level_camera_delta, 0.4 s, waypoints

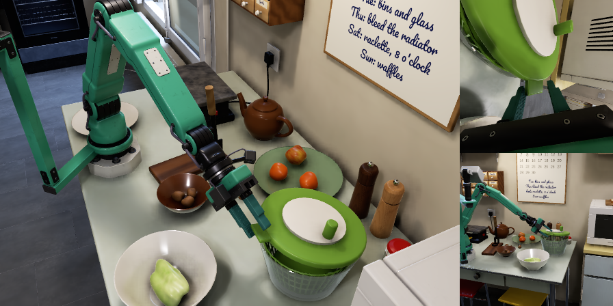R 55 628 567, 56 57 -60, 52 -80 -28, 40. Camera 821, 0 61 79, 100 0 0

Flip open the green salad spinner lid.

R532415515480474520499
